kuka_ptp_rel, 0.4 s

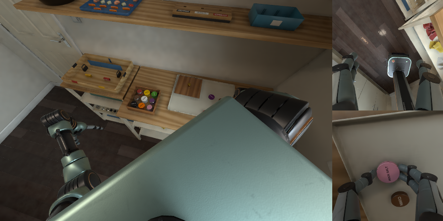R joints -26 57 52 82 -50 -80, 180 -692 880, 1 0 -100, 79 61 1, 47, tips 0 -32 145, 12 31 146, -12 33 146. L joints 24 0 77 0 -101 90, 544 237 1007, 0 0 -100, 0 -100 0, 126, tips 0 75 145, 12 -74 147, -12 -74 147. Torso joints 941. Base. Camera 105 -39 1684, 39 -28 -88, -58 -82 0

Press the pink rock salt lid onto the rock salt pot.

R: PTP_REL {A1 -11.35, A2 8.00, A3 11.35, A4 6.51, A5 3.38, A6 8.75}
R: GRIP(32.0)
L: PTP_REL {A1 -0.04, A2 0.19, A3 0.00, A4 0.25, A5 0.05, A6 -0.03}
